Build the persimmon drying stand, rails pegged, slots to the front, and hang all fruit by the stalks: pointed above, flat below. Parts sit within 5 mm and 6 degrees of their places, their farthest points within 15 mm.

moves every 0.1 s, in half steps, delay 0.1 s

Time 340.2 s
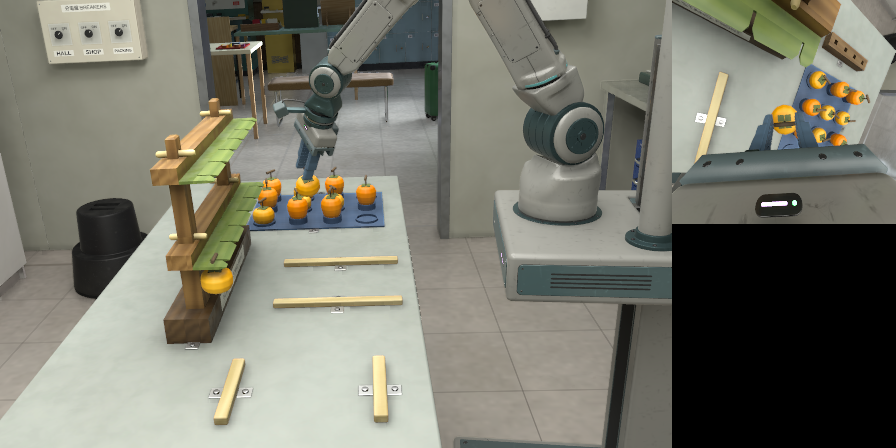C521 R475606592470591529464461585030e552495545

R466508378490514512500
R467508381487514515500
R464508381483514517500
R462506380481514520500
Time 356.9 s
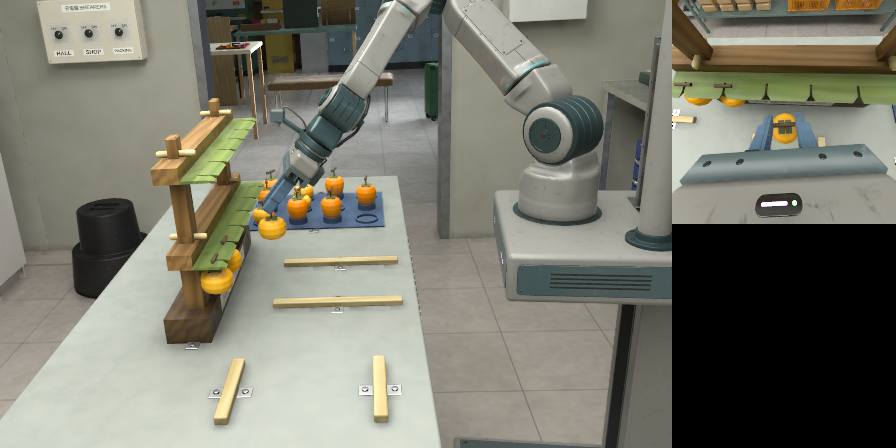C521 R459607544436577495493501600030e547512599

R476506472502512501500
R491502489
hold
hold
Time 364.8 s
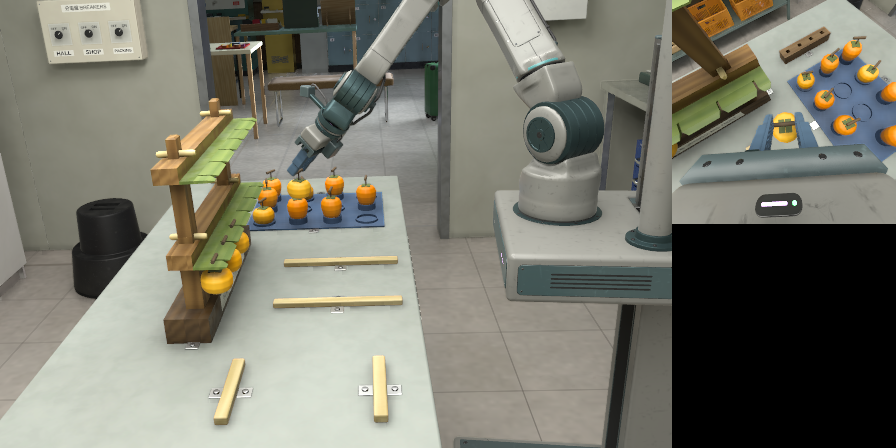C521 R471605598443576532550501587030e565499596

R449512390501462498500e451524496
R449512390498462499500e450526495
R452512395498464499500e452526491
R458510407500468500500e455524488
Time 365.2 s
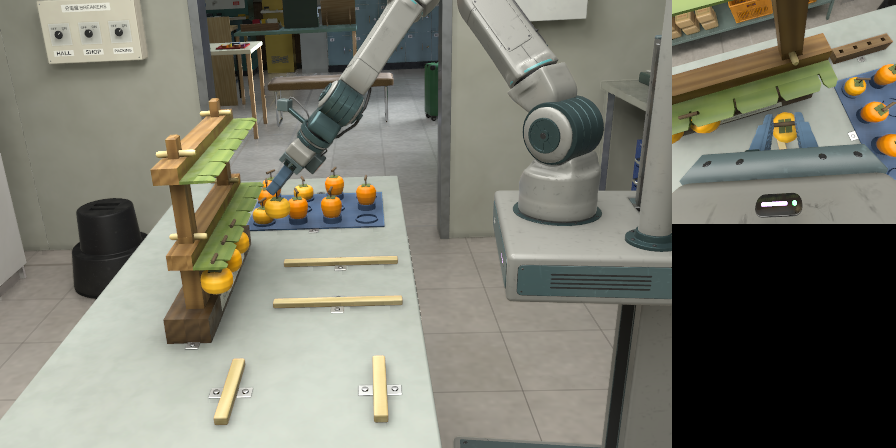C521 R460608572437576514522500598030e555504595

R471508432500476500500e466518490
R482504459500486500500
R493500484500494500500
hold
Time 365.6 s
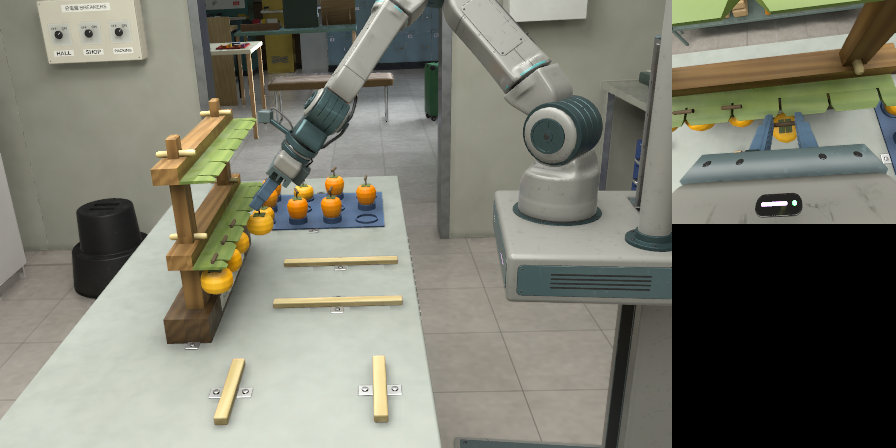C521 R453609558436577503506500600030e548508593

hold
hold
hold
R487500500499498502500
R473500501
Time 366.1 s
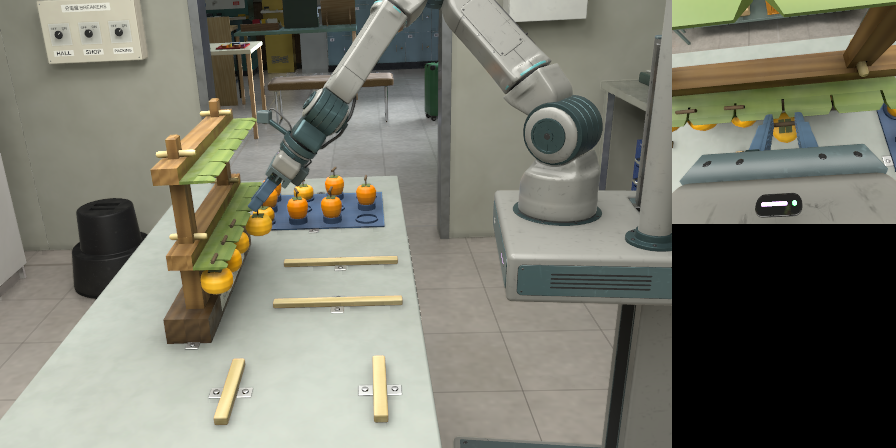C521 R453609557436577502504500600030e547508593

R465500502
R466500500
R474500499
R482502500
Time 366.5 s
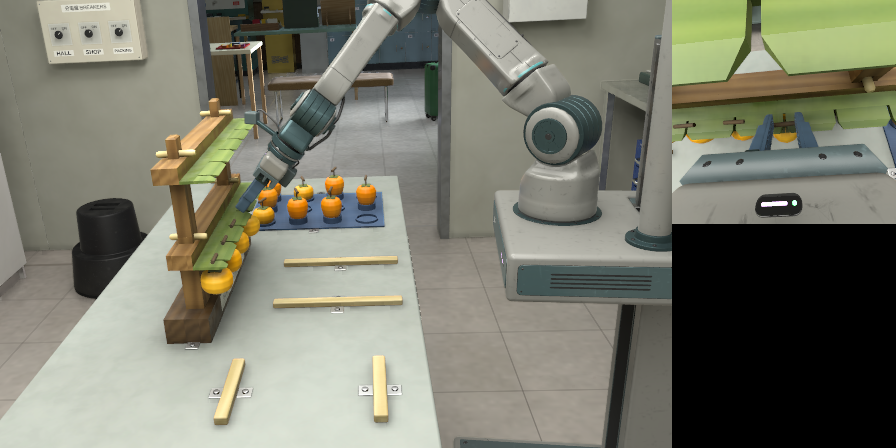C521 R446610557435576501503501600030e544510592

R490502502
R497500500500500500509
hold
R500498500
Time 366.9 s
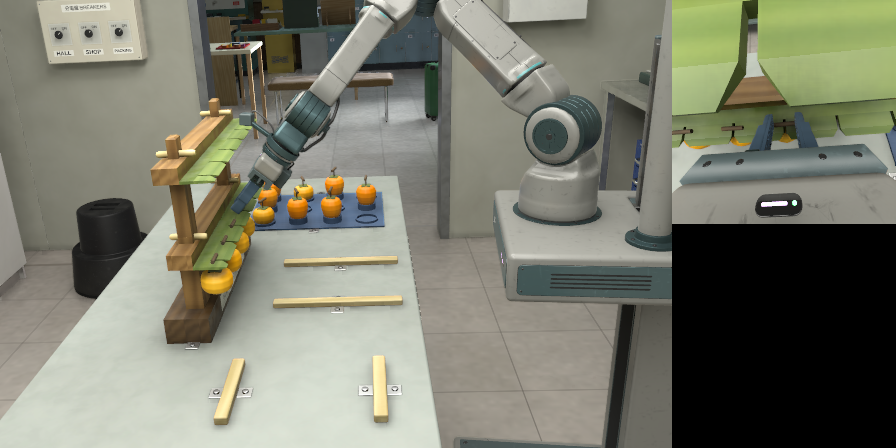C521 R444610557436576501503501600030e542511592

hold
hold
hold
hold
R516490506502500501500e515492507
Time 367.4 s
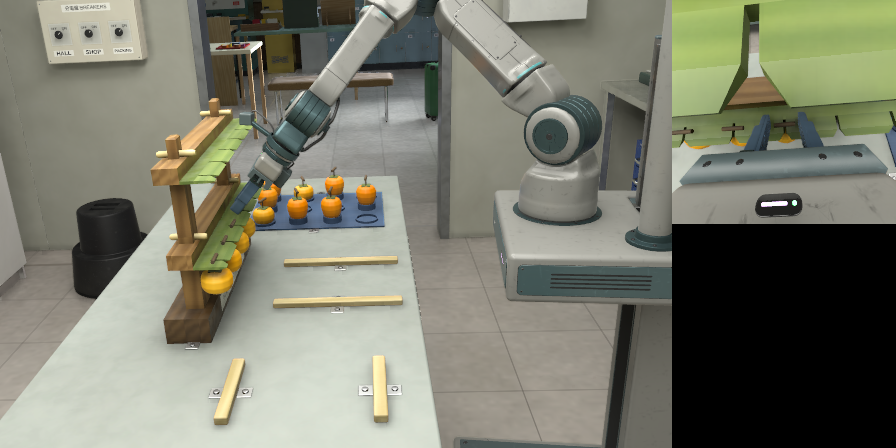C521 R444610557435576501503501600039e543511592

R531482518505502504500
R542480553511508509500
R542488590516514516500e544484529
R543494611520516519500e545496546
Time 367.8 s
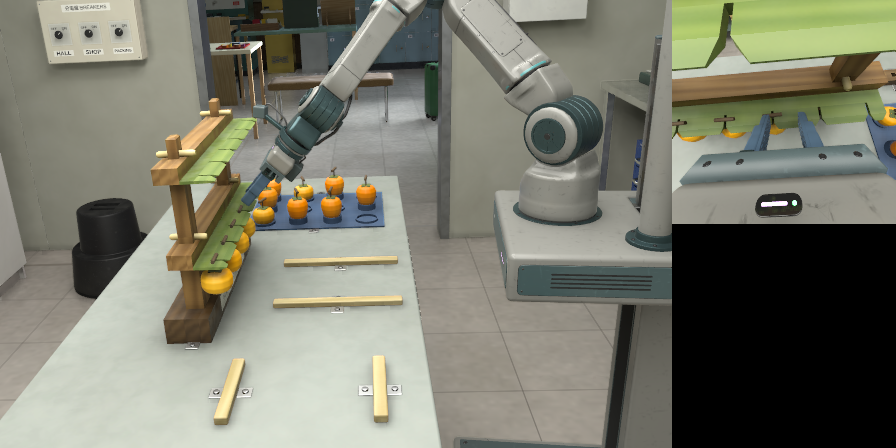C521 R450607564432573508507496600039e548508593

R543494617520516519500e546502551
R543498614517510517500e549508559
R543508611511502515500e558518572
R544520610503492513500e571534590
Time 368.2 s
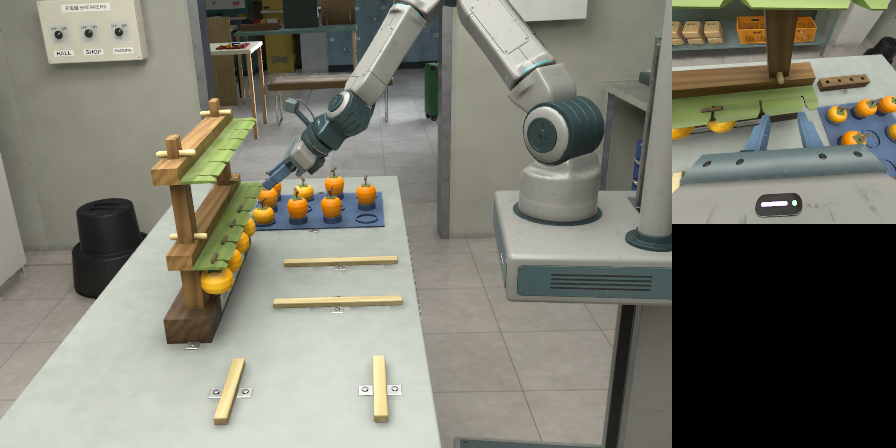C521 R459606587425562522516485598039e557508604

R543528604497482510500e584548602
R542534600491474508500e599564609
R539538600489470504503e607578603
R533536603489472501500e600580586
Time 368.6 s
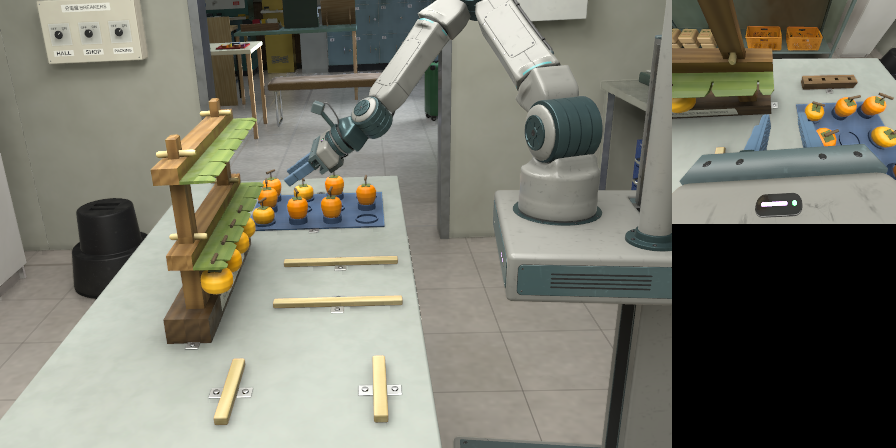C521 R467612608419557510504490599039e573517623

R526534606490474497500e581572562
R518530606492478491500
R511528611495482488500
R502522613497486485500
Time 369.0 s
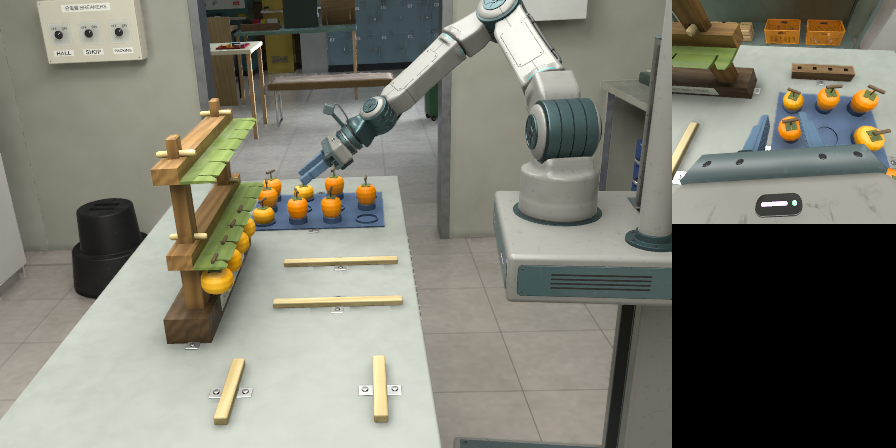C521 R472618627420559493489496599042e590531636

R498520615498490483500
R493516614500490482500
R494518613500492482500
R496516608501492483500e443528502
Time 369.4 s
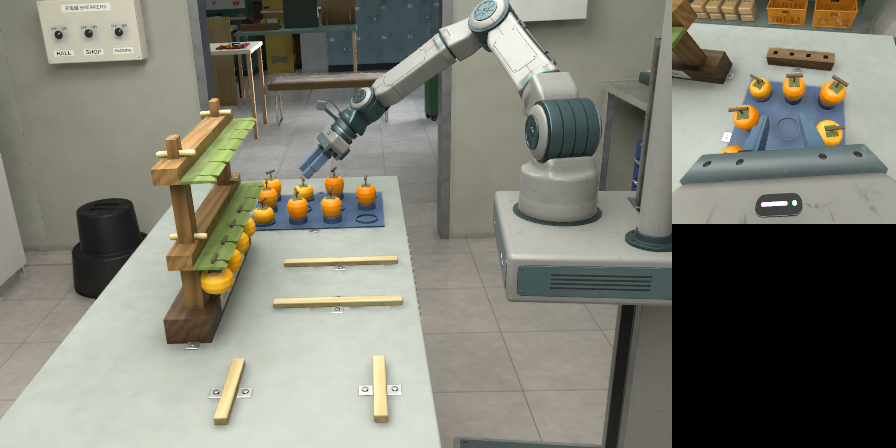C521 R471622653429569485479499598042e586536639

R496514598501494483500e443532502
R495508571500494487500e456532503
R497506544
R499502520501500498500
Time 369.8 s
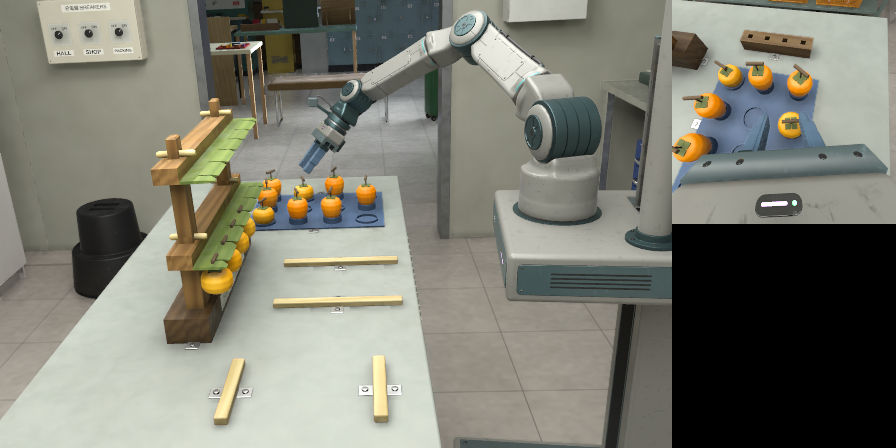C521 R470625670437575482474502597042e576543639

R501500506501500498500
hold
hold
R494514498
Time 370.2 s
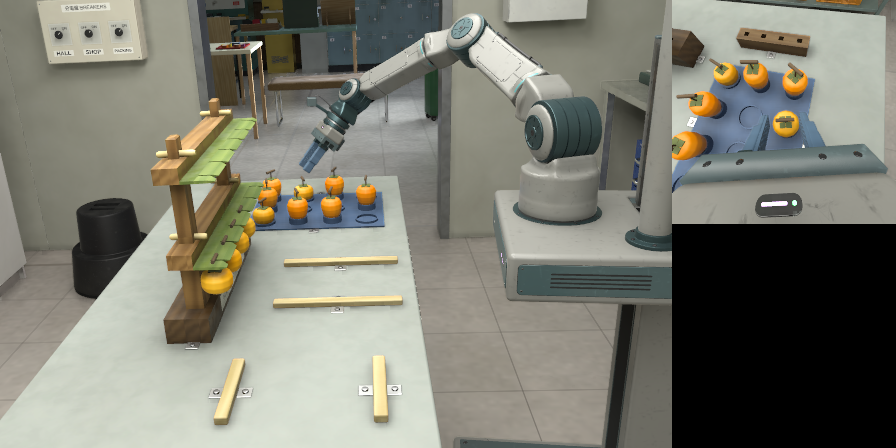C521 R470625672438576482474502596042e575544640

R487526497502502501500
R484532494
R487526497
R494516498
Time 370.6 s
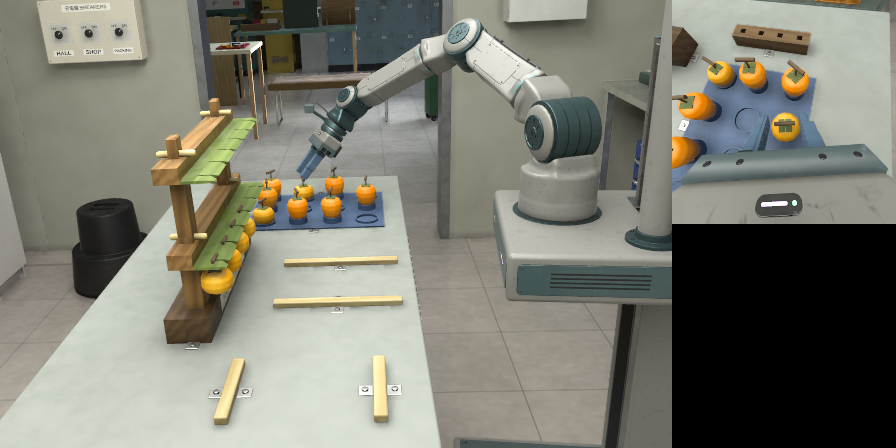C521 R468630672437576483474501597042e573547640

hold
hold
R500498500500500500488
hold
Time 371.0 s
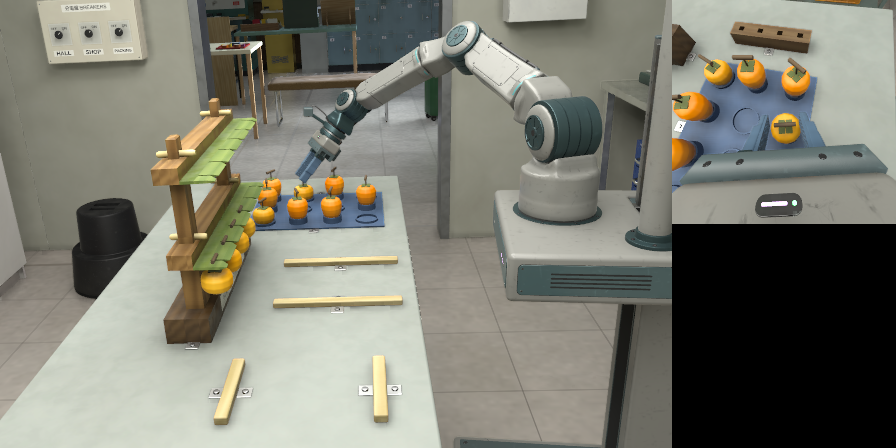C521 R467632671437576483474501597036e572548640

hold
hold
R499482494500502500500
R498462483
R499442457500506500500
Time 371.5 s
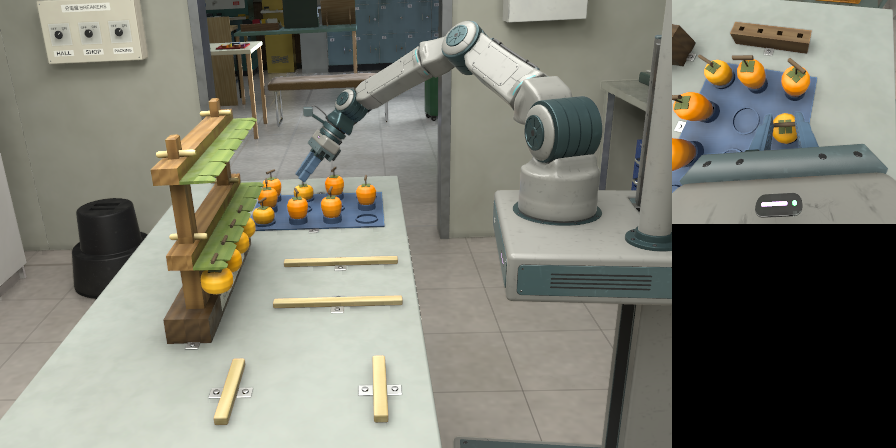C521 R467631671437576483475501597030e572548640

R501436433500510500500
R501430418499512502500
R502428413499512502500
R500434409500510500500
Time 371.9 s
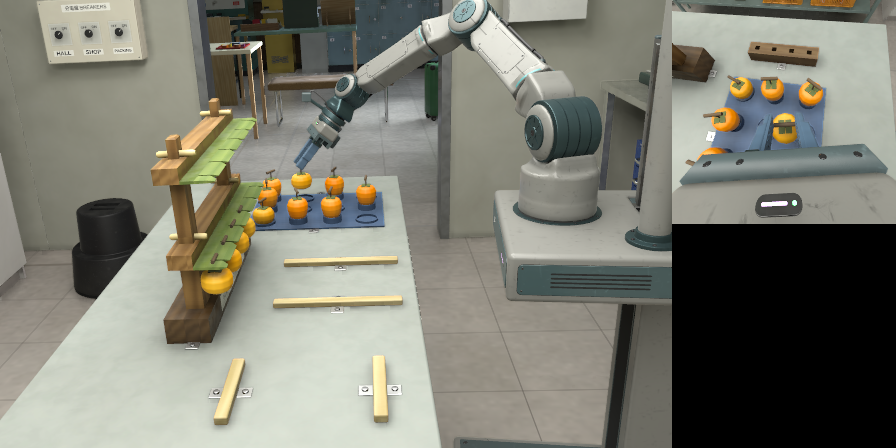C521 R467618660436576487481501598030e575532634

R498442402500508500500
R498458394500506500500
R499474392500506500500
R497490388
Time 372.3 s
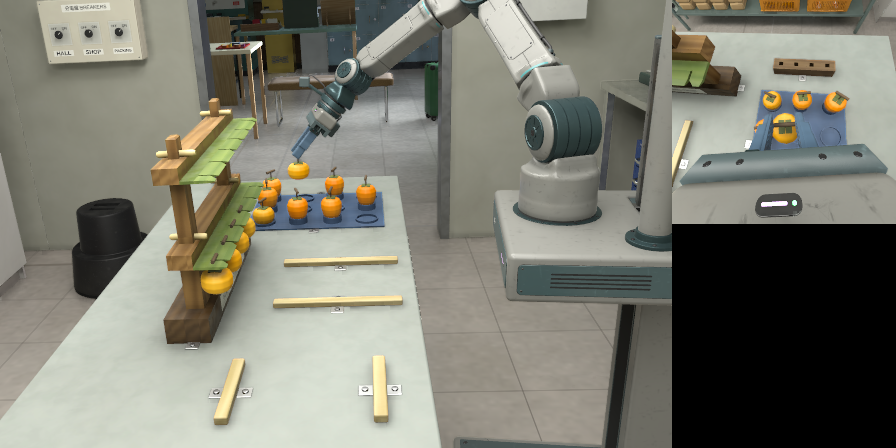C521 R467607640435576491487501599030e577515623

R496502387
R490510387499502502500
R486512389499504502500
R477510390500506500500
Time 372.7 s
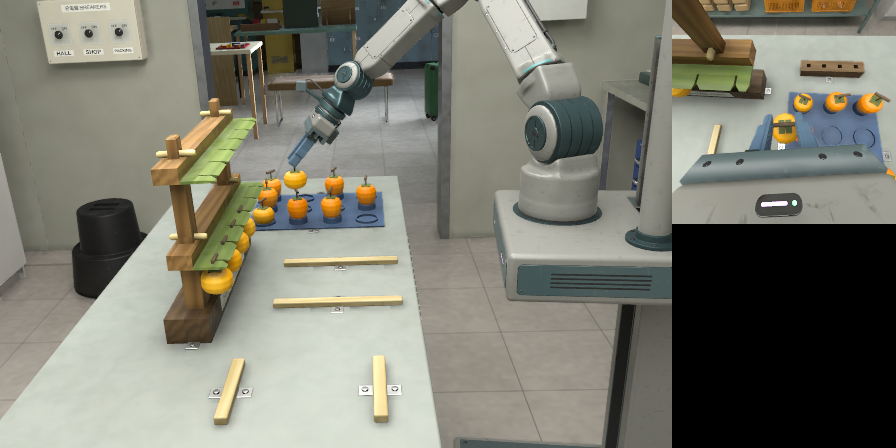C521 R466606617435576492490501599030e573507613

R470508392500508500500
R462506393500510500500
R459506396500512500500
R460504404501512498500
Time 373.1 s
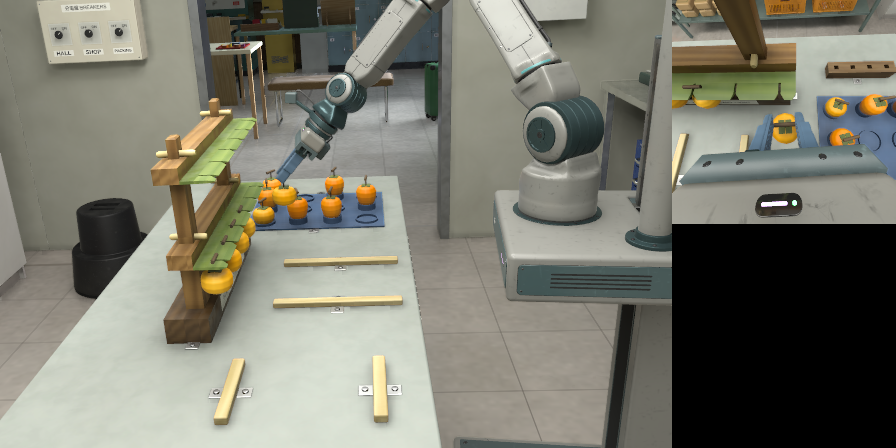C521 R461609596435576496495501600030e562502598

R464502415501512498500
R473500439500508500500
R485500462
R496500486500502500500
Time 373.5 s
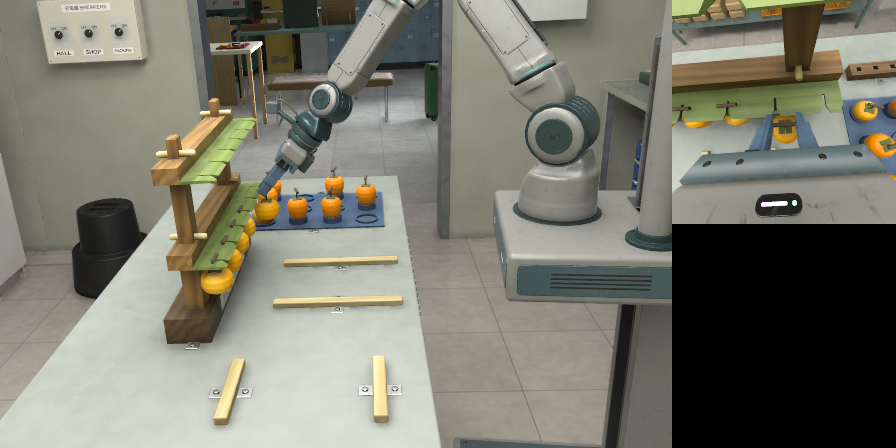C521 R454610578435576502503500600030e551499579

hold
hold
hold
R486500501
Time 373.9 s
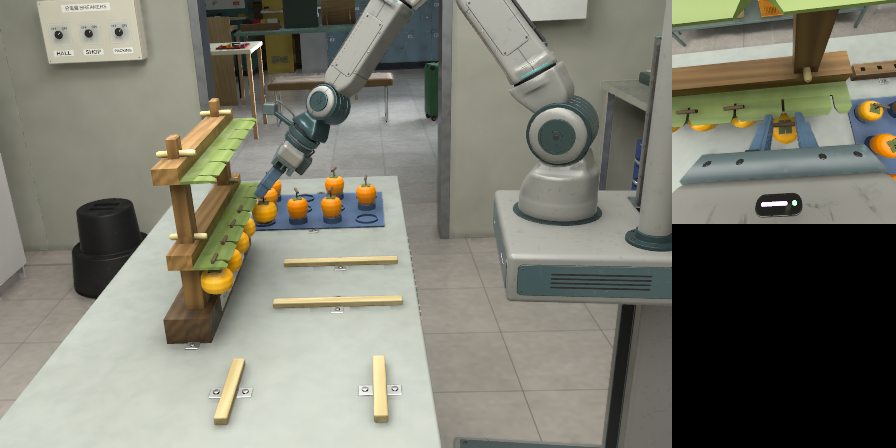C521 R453610576435576502504500600030e550499577

R472500500
R464500499
R466500500
R475500502
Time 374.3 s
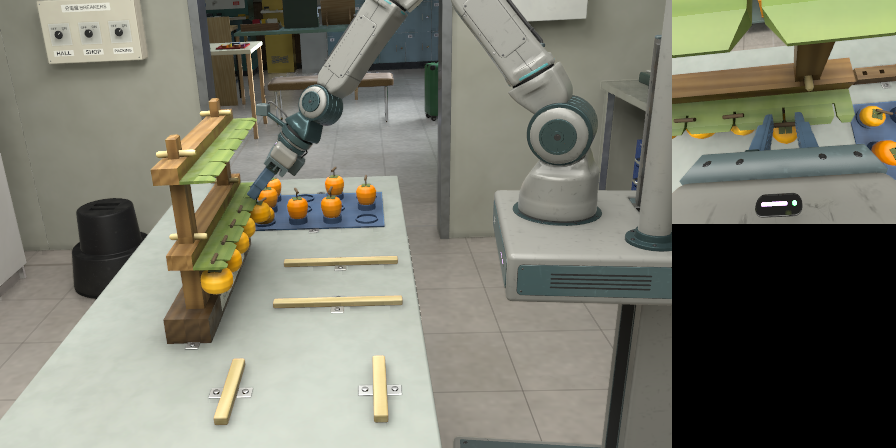C521 R449610576435576502504500600030e547501575

R482502500
R490500499
R497500500500500500509
hold
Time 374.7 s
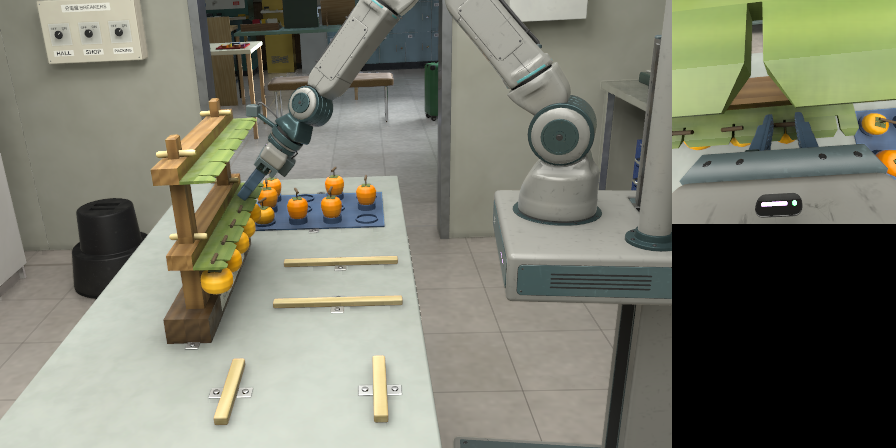C521 R445610577435576502504500600030e544502574

hold
R500500500
hold
hold
R513490506500502500500
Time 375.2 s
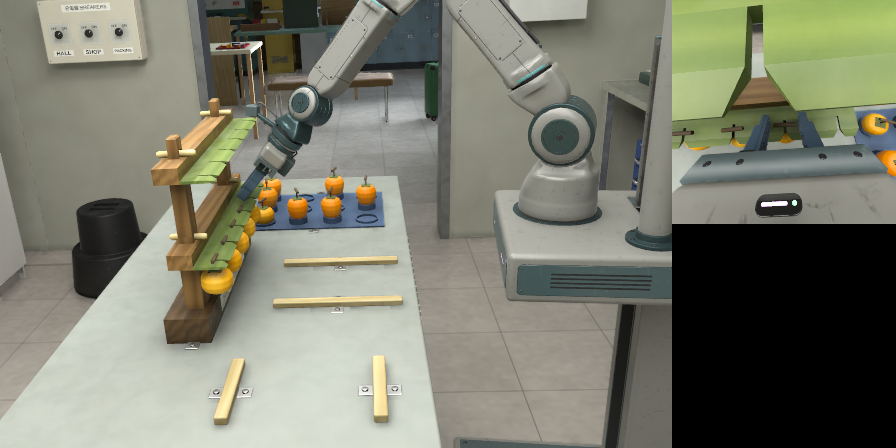C521 R445610577435576502504500600039e544502574

R526480519502506501500
R528472554503514505500
R518474591506522508500
R509482614504528508500
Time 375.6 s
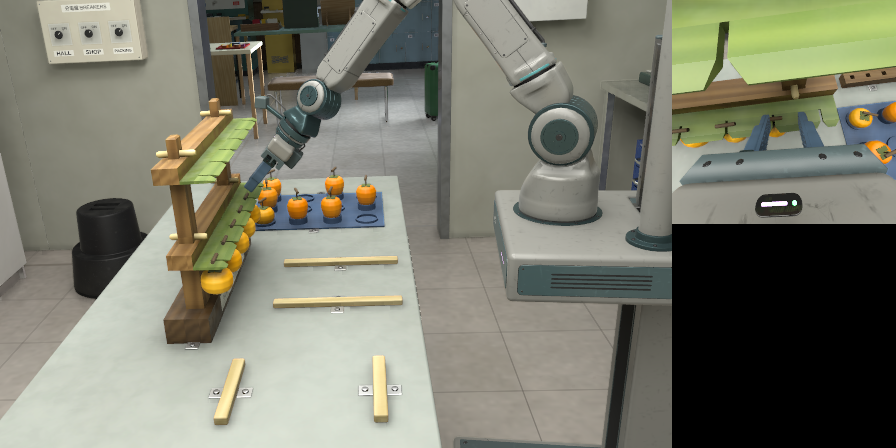C521 R449606584434575508510499599039e548499574

R505492619502528507500
R499512617497524503500
R494530613493520499503
R492552606493518496500
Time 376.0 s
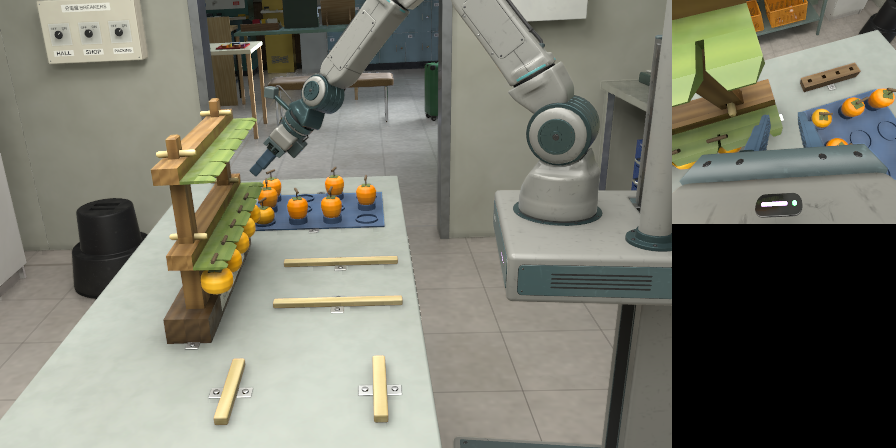C521 R449606607434572520528500596039e549501580

R496566596495516496500
R497574578498516493500
R499570564499514492500
R498552543501510493500
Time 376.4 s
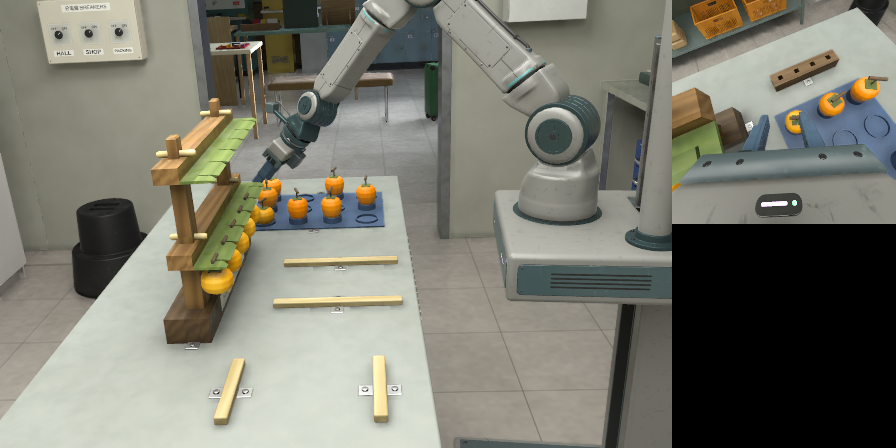C521 R448620626439576525539502592042e543510590

R501532527501506496500
R501514514
hold
hold
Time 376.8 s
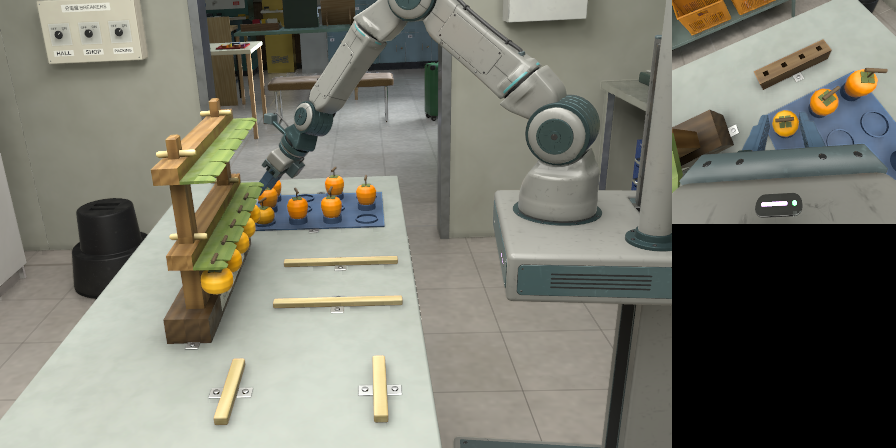C521 R448626631443577527543500590042e537516591

hold
hold
R493512502
R488526505
R485532506
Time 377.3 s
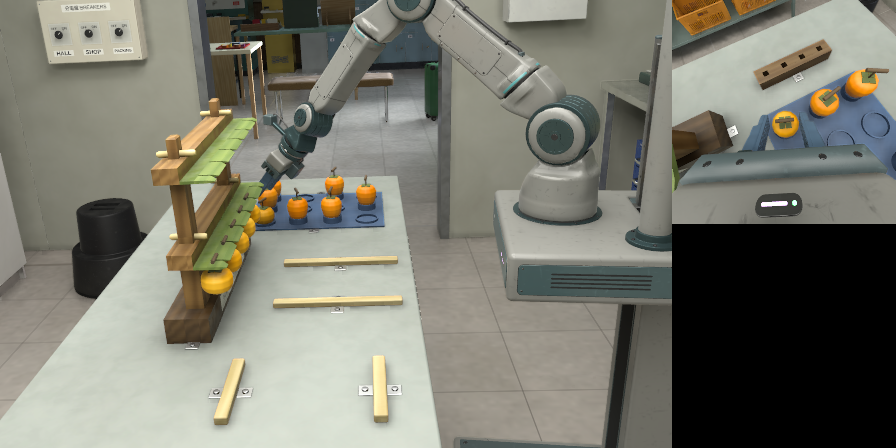C521 R447627631442577527543500590042e537516591

R488528505
R493516502
hold
hold
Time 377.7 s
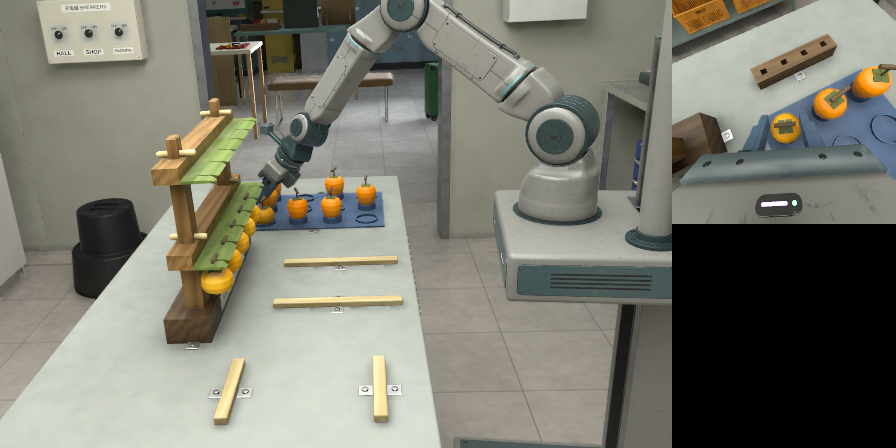C521 R445632632443577527543500590042e534521593

hold
R500498500500498500487
hold
hold
hold
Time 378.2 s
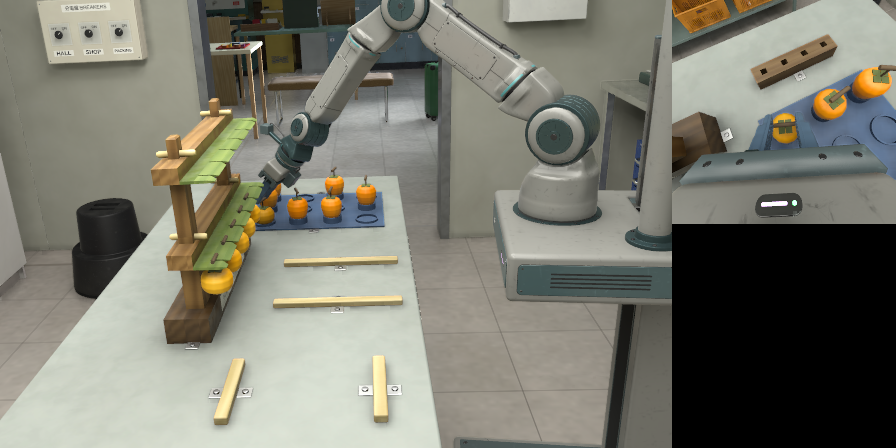C521 R445632632442577527542500591030e534521594

hold
hold
R502484494
R507468485500496500500
R521454460500490500500
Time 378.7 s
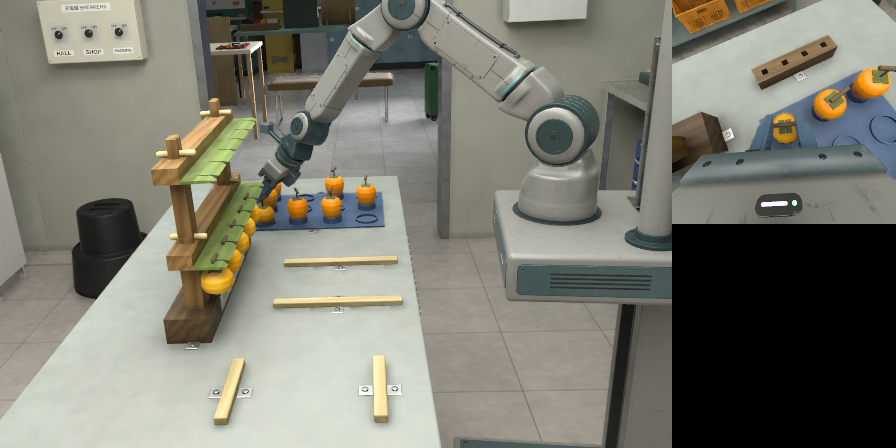C521 R445630631442577526542500591030e534520593

R537450440499484502500
R550446427499478502500
R557444428499474502500
R545446421502470501500
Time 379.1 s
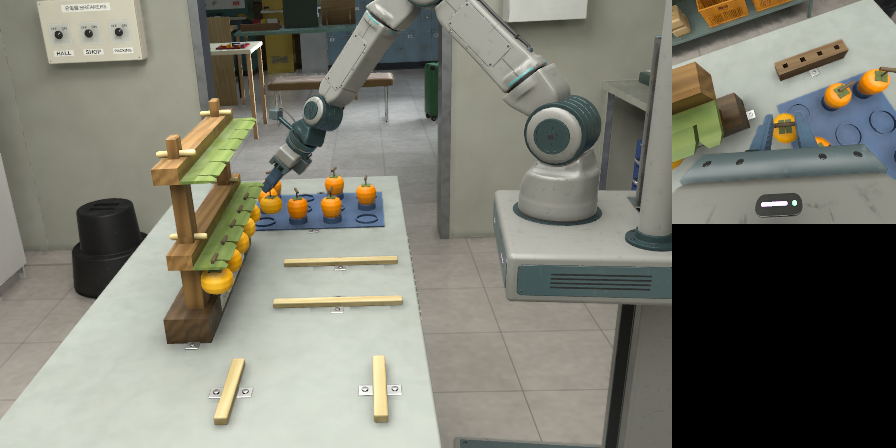C521 R453620619439577519530501595030e544510593

R526452412502468501500
R499464411500470500500
R480476421500476500500
R475486443500484500500
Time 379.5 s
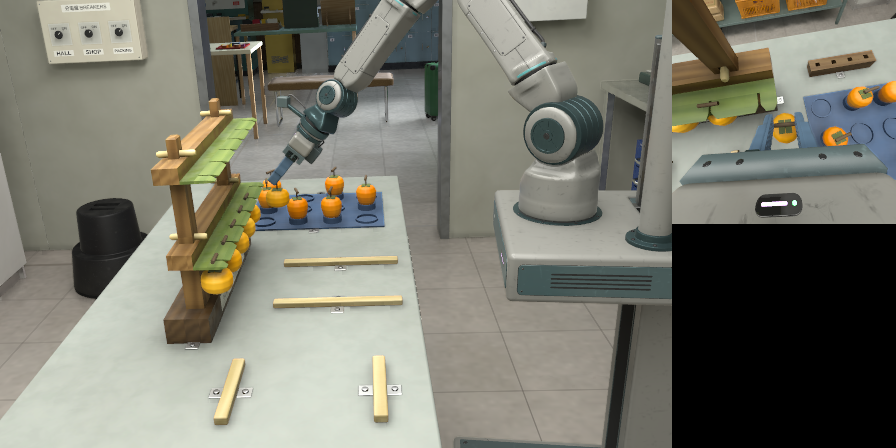C521 R457611602436576506510500599030e555502593

R483492465500490500500
R494496485
R498498496
hold
